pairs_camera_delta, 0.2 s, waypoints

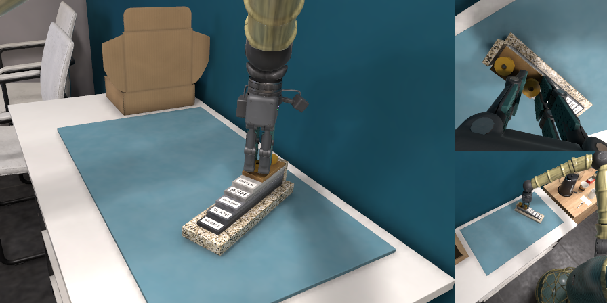R 63 17 866, -5 89 45, -21 43 -88, 25. Base. Camera 515, 5 -89 -45

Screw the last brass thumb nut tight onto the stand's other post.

position x=+0 y=+1 z=+0 rotation rx=-1.1 ry=+18.7 rz=+9.4 grip=-10 | base forward=+0 left=+0 turn_left=+0.0
